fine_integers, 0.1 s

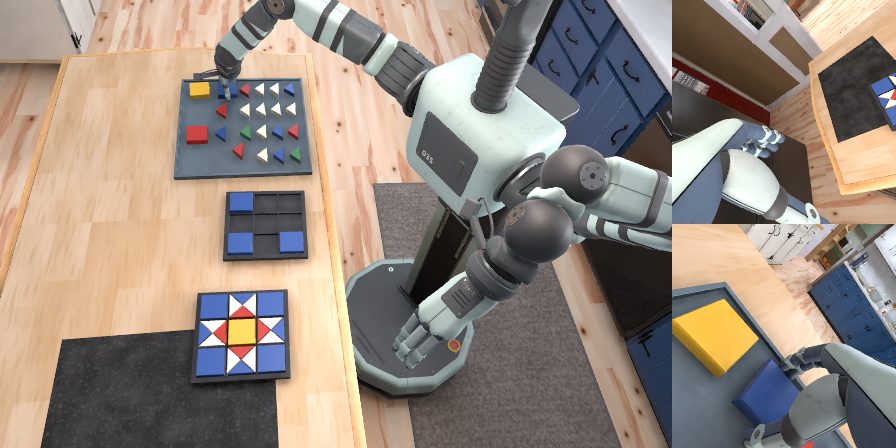R 302 -694 23, 1 0 -100, -41 -91 0, 67, tips 13 0 105, 20 79 105, 5 79 105, -8 34 55. L 474 281 412, 0 1 -100, -100 0 0, 81, tips 13 10 103, 18 -89 104, 3 -89 105, -11 -90 102. Base. Camera 760 390 1021, -38 -42 -82, -82 57 8
30250,-69401,2328,-30717,6545,-140,6657,1281,-38,10466,2018,7865,10545,538,7892,10521,-841,3360,5520,47404,28059,41241,-22185,22217,124,8060,1260,1028,10332,1775,-8898,10427,336,-8947,10526,-1056,-9014,10208,0,0,0

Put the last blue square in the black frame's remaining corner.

30208,-69355,2479,-30716,6556,-141,6693,1283,-30,10466,2014,7884,10542,531,7865,10520,-842,3339,5500,47295,28064,41772,-22115,22149,-40,8060,1259,1027,10332,1776,-8897,10428,336,-8946,10526,-1057,-9014,10208,2,3,0
